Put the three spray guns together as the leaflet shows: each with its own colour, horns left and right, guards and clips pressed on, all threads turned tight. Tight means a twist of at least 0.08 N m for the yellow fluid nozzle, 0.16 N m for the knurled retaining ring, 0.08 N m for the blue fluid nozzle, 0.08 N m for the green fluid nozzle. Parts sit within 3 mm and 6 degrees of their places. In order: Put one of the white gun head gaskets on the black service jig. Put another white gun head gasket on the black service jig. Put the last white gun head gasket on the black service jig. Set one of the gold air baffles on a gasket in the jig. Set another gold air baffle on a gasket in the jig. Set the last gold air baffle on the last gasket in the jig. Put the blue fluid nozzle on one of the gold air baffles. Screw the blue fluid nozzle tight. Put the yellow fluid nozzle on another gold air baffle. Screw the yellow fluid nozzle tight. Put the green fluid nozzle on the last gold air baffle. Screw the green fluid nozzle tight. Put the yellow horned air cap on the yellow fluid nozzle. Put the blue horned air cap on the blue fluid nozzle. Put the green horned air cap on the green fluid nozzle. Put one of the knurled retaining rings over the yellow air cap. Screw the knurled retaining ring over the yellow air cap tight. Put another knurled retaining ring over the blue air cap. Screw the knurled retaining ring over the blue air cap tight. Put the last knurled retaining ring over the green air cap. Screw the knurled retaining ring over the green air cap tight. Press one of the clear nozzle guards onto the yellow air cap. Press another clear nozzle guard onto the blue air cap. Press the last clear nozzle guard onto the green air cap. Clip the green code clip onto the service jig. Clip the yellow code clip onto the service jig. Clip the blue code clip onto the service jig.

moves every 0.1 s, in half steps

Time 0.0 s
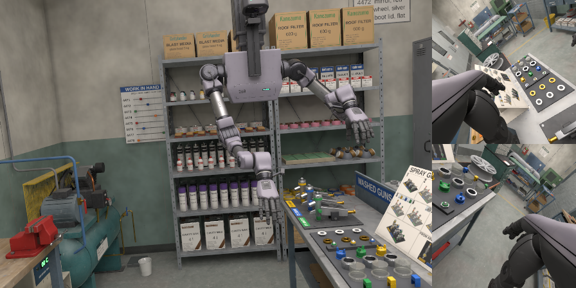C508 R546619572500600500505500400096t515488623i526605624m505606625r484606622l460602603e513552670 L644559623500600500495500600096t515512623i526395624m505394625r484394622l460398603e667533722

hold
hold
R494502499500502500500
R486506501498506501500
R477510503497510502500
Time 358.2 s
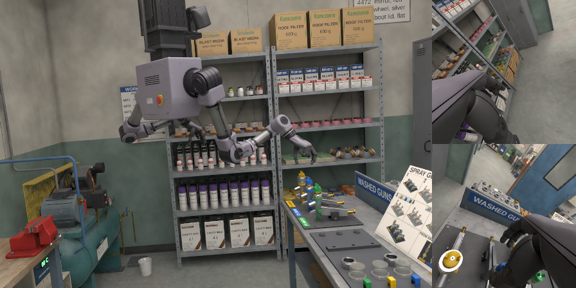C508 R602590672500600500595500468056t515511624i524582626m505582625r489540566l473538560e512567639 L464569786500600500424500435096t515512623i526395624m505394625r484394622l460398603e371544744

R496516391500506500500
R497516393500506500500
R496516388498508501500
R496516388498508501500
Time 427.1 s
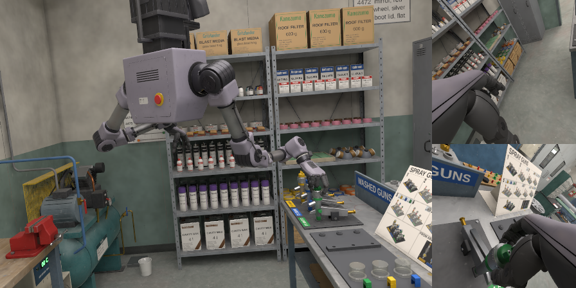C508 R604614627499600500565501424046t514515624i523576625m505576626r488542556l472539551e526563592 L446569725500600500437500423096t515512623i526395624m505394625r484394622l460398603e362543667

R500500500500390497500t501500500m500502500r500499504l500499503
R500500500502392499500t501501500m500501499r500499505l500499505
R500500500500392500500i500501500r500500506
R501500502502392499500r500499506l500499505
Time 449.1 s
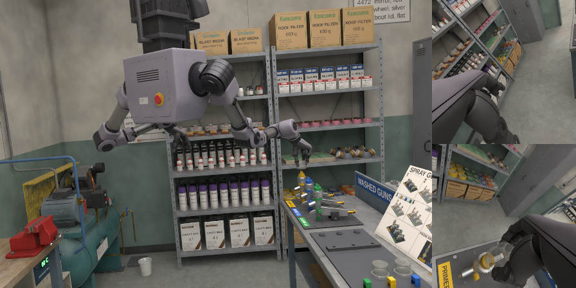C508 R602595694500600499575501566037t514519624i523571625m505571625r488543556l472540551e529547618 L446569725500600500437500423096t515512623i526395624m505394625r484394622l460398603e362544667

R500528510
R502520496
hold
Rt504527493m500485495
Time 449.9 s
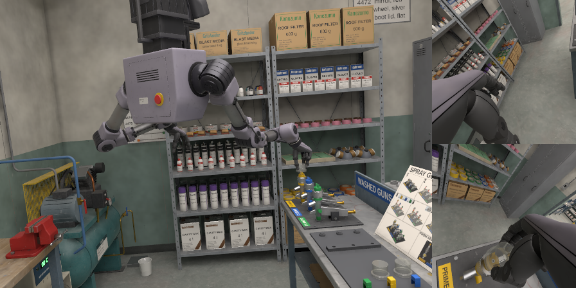C508 R602599694500600500575500566037t515519624i523571625m505571625r488543556l472540551e530546618 L446569725500600500437500423096t515512623i526395624m505394625r484394622l460398603e362543667

R501510502
R501510502
R500512500
R500510500
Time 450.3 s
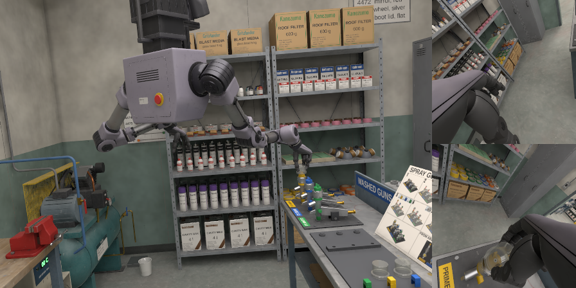C508 R602602695500600500575500566037t515519624i523571625m505571625r488543556l472540551e531545618 L446569725500600500437500423096t515512623i526395624m505394625r484394622l460398603e362543667

R500510500
R500510500
R500510500
R500512500
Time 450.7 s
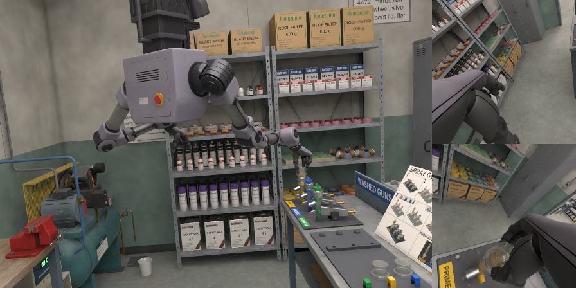C508 R602604695500600500575500566037t515519624i523571625m505571625r488543556l472540551e531545618 L446569725500600500437500423096t515512623i526395624m505394625r484394622l460398603e362543667

R500510500
R500510500
R500510500
R500510500
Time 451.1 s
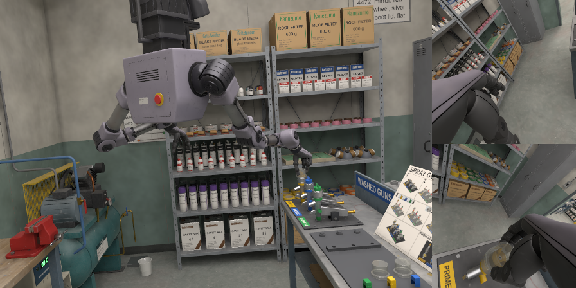C508 R602606695500600500575500566037t515519624i523571625m505571625r488543556l472540551e531545618 L446569725500600500437500423096t515512623i526395624m505394625r484394622l460398603e362544667

R500512500
R500512500
R500512500
R499512498
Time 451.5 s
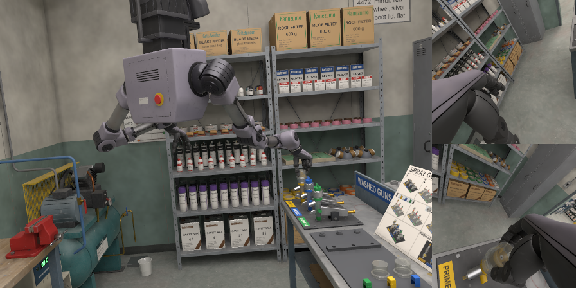C508 R602608695500600500575500566037t515518624i523570625m505570625r488543556l472540551e532544619 L446569725500600500437500423096t515512623i526395624m505394625r484394622l460398603e362543667

R499516498
R498522497
R496524495t502528493i499490498m500488496
R495528497t502529493i499490498
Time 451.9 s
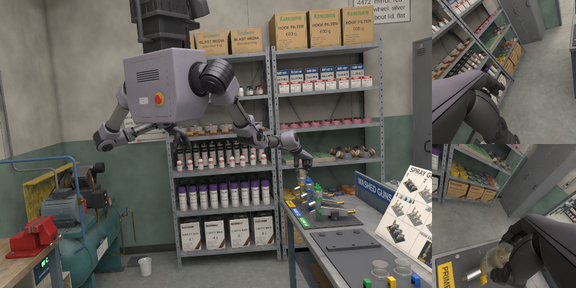C508 R603608695500600501575499566037t515516624i522568625m505568624r488543556l472540551e532544619 L447569725500600500437500423096t515512623i526395624m505394625r484394622l460398603e362544667

R493532495
R493534495
R492536493
R497502500500500500500
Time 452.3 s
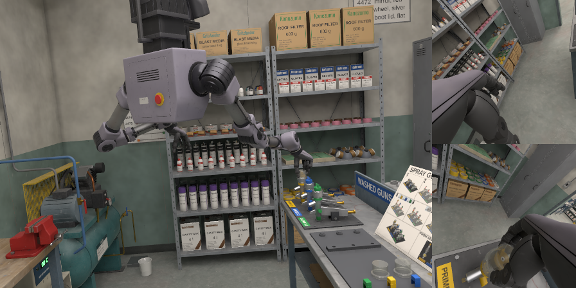C508 R603609696500600501575499566037t514514624i522566624m505566623r488543556l472540551e533543620 L447569725500600500437500423096t515512623i526395624m505394625r484394622l460398603e362544667

L497500500
hold
Ri499491497
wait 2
R498504501t502528494i499492498
R498502501t501513499i500496500m500496499
Rt500499500i500500501m500499500
Ri500501500m500501500
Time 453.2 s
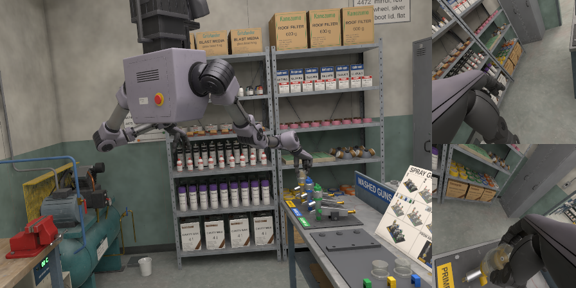C508 R603608696501600501575499566040t514513625i522568625m505568624r488543556l472540551e533543619 L446569725500600500437500423096t515512623i526395624m505394625r484394622l460398603e362543667

R498502501
R497498500t500501500i500501499m500501500
R499486498t500499500i500502500m500502500
R500474500t500496500i501507500m500507500r500499502l500499501
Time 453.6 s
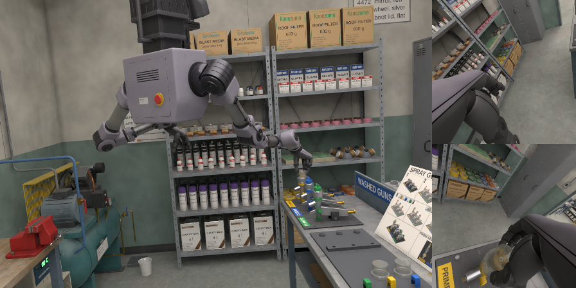C508 R603607696501600501575499566043t514512625i523570625m505570624r488543556l472540551e532544619 L446569725500600500437500423096t515512623i526395624m505394625r484394622l460398603e362543667

R501456502t501494499i501513500m500514500r500499505l500499504
R500444497t501496500m500512501r500497506l501497505
R503444475500506500500t501500500i501507501m500507501r500498506l501498506
R508452445500514500500t500502501r500499505l500499505
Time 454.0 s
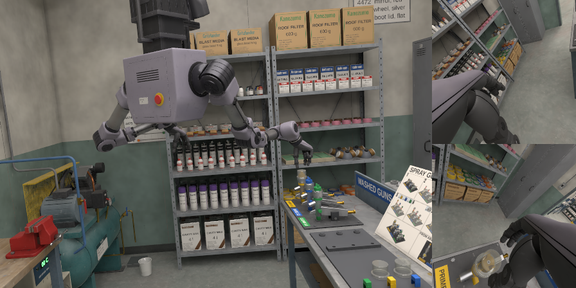C508 R603595692501600501577499563060t515508624i524583625m505583625r489540563l473537557e530547617 L446569725500600500437500423096t515512623i526395624m505394625r484394622l460398603e362543667

R512470415498518501500t500503500r500500504
R515486399498520501500
R518500390500520500500
R518510390500520500500
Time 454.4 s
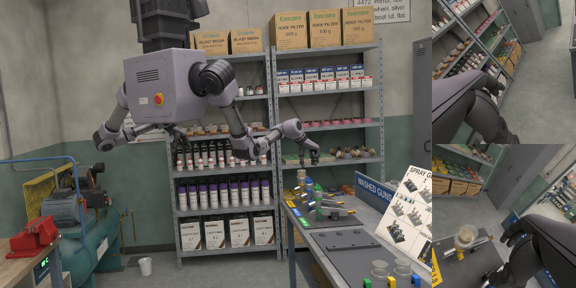C508 R607593670501600501586499551057t515511624i524583626m505583625r489540566l473538559e527557604 L446569725500600500437500423096t515512623i526395624m505394625r484394622l460398603e362543668

R518514390498520501500
R517514392498520501500
R516516391498520501500
R516516391500518500500
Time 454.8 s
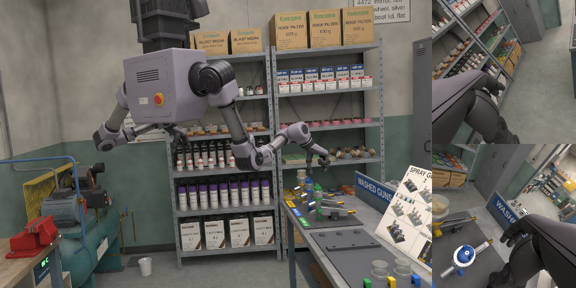C508 R610596646500600501593499538057t515511624i524583626m505583625r489540566l473538559e528565586 L446569725500600500437500423096t515512623i526395624m505394625r484394622l460398603e362543668

R517514392500518500500
R518516390498518501500
R517518392498518501500
R517520392499518498500
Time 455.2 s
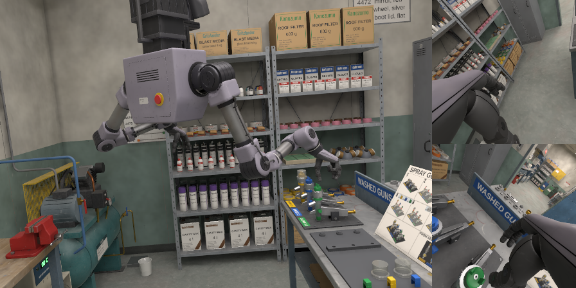C508 R614599622500600501597499525057t515511624i524583626m505583625r489540566l473538559e530567565 L446569725500600500437500423096t515512623i526395624m505394625r484394622l460398603e362543668

R517522392499518498500
R517526392500520500500
R517526392500520500500
R516526391500520500500
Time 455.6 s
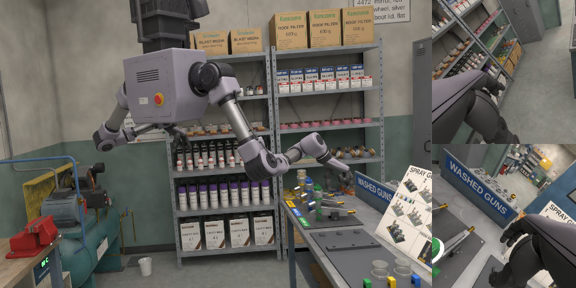C508 R618605599501600501599499510057t515511624i524583626m505583625r489540566l473538559e534563541 L446569725500600500437500423096t515512623i526395624m505394625r484394622l460398603e362543668

R516524391500520500500
R516524394500520500500
R516526394500518500500
R516526391498518501500
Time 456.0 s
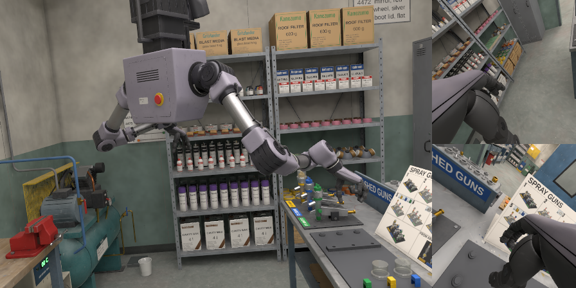C508 R622610575501600501600499496057t515511624i524583626m505583625r489540566l473538559e537552520 L446569725500600500437500423096t515512623i526395624m505394625r484394622l460398603e362543668

R516524394498518501500
R518524394500520500500
R517524392499520498500
R516524394499518498500
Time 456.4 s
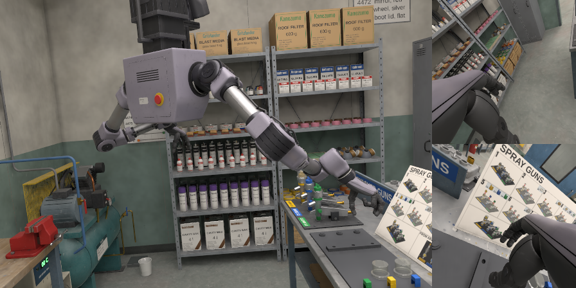C508 R626616551501600500598499481057t515511624i524583626m505583625r489540566l473538559e541539507 L446569725500600500437500423096t515512623i526395624m505394625r484394622l460398603e362543668

R514526392500518500500
R517524392500520500500
R517524392500520500500
R517524392500520500500
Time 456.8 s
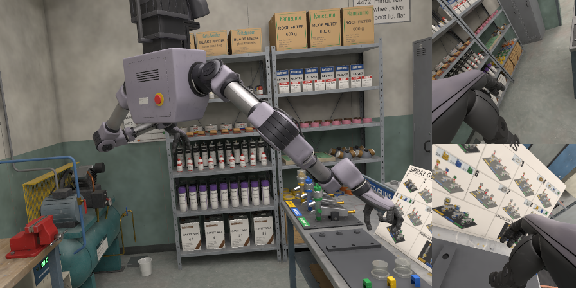C508 R629621528500600501594500467057t515511624i524583626m505583625r489540566l473538559e543531502 L446569725500600500437500423096t515512623i526395624m505394625r484394622l460398603e362543667

R516524394499520498500
R515526396499520498500
R513532413500520500500
R511536433498516501500
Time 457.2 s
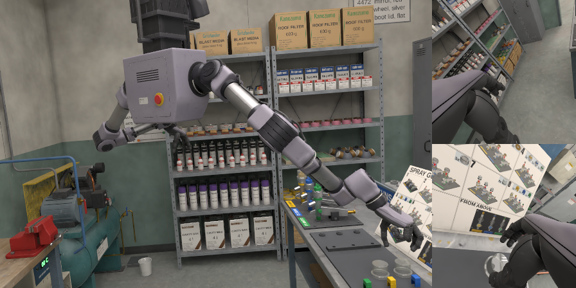C508 R633627507501600501589500454057t515511624i524583626m505583625r489540566l473538559e543533503 L446569725500600500437500423096t515512623i526395624m505394625r484394622l460398603e362543667

R504534466497508500500
R501528492499504498500
R500518503
hold
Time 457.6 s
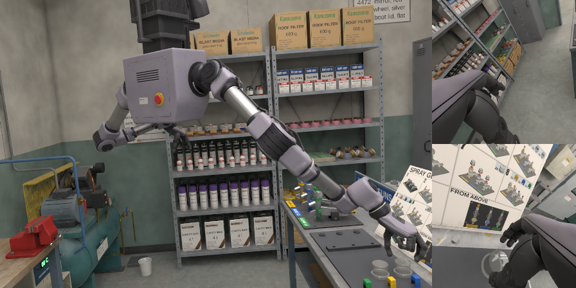C508 R633632505501600500587499451057t515511624i524583626m505583625r489540566l473538559e542540508 L446569725500600500437500423096t515512623i526395624m505394625r484394622l460398603e362543667

hold
hold
R496514495498498501500
R495528491500498503500t500501500m500499500
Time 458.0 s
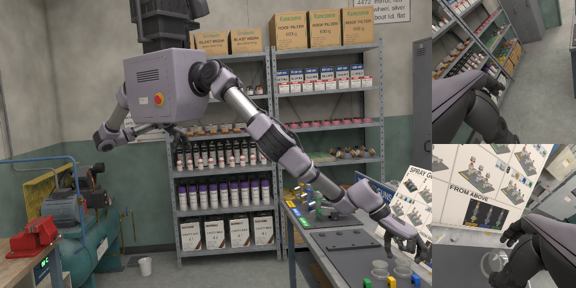C508 R633634503500600499588500452057t515511624i524583626m505583625r489540566l473538559e542541509 L446569725500600500437500423096t515512623i526395624m505394625r484394622l460398603e362543667

R496532495
R499528498
R500524500
R500518500
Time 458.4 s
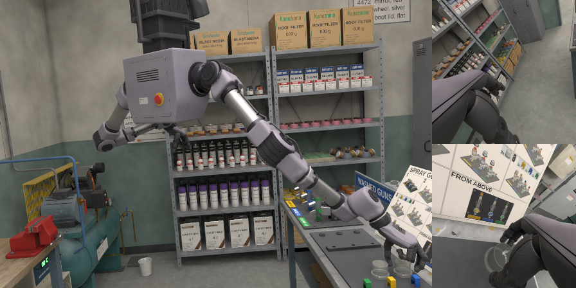C508 R632640503500600500588500452056t515511624i524583626m505582625r489540566l473538559e543546516 L446569725500600500437500423096t515512623i526395624m505394625r484394622l460398603e362543667

hold
hold
R499500498
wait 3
Rt500503500i500497500m500496500
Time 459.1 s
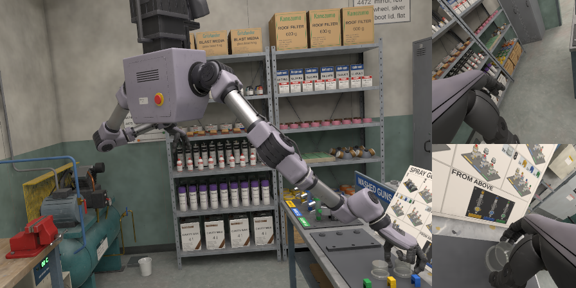C508 R632641503500600500588500452056t515511624i524583626m505582625r489540566l473538559e543547517 L446569725500600500437500423096t515512623i526395624m505394625r484394622l460398603e362543667

Rt500505500i500496500m500495500
Ri500496500m500495500
Rt500504500i500495500m500495500
Rt500504500i499495500m500495500
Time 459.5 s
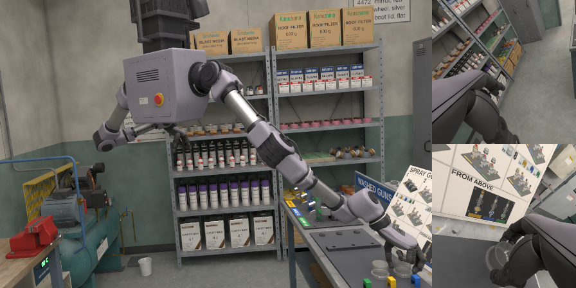C508 R632641503500600500588500452046t515516624i523578626m505577625r489540566l473538559e543547517 L446569725500600500437500423096t515512623i526395624m505394625r484394622l460398603e362543667

Rt500504500i499494500m500495500
Rt500504500i499494500m500495500
Rt500499500i500496500m500499500
Rt500509499i500495499m500496499r500500499
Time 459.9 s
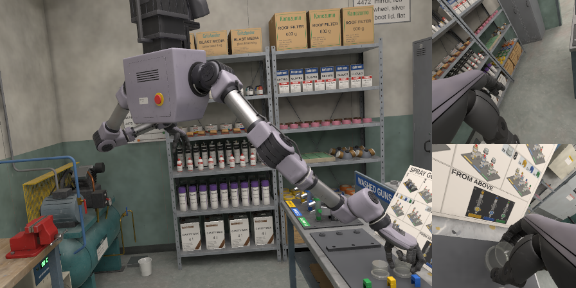C508 R632641503500600500588500452040t515517625i523573626m505572626r489540566l473538559e543547517 L446569725500600500437500423096t515512623i526395624m505394625r484394622l460398603e362543667

Rt501520496i499491498m500492497r500500497l500500498
Rt502528493i499488497m500489496
Rr500500497l500500497
R500496500t503527493i499485496m500487496r500500497
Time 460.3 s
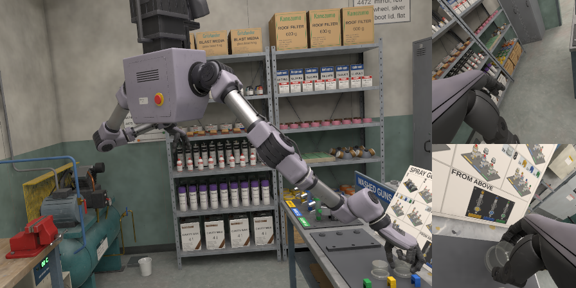C508 R632641503500600500588500452037t514520624i523572626m505572625r489540563l473538557e543547517 L446569725500600500437500423096t515512623i526395624m505394625r484394622l460398603e362543667

R500490500l500500498
R500480500r500500497l500500498
R501470502
R498462514r500501497l500501498
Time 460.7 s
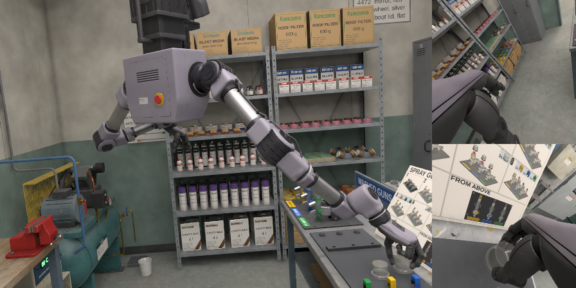C508 R632637503500600500588500452037t514520624i523572626m505571625r489540559l473538554e542544512 L446569725500600500437500423096t515512623i526395624m505394625r484394622l460398603e362543667

R494460535
R488464563t504527493r500501498l500501498
R484468584
R483468598
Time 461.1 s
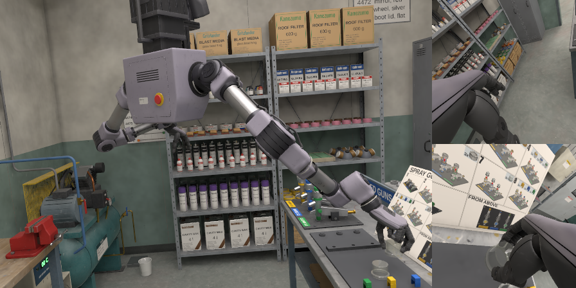C508 R630629516500600500588500452037t515519624i523572626m505571625r488541557l473539552e541537506 L446569725500600500437500423096t515512623i526395624m505394625r484394622l460398603e362543667

R481470602r500502499l500501499
R480470604
R482470606
R483470605
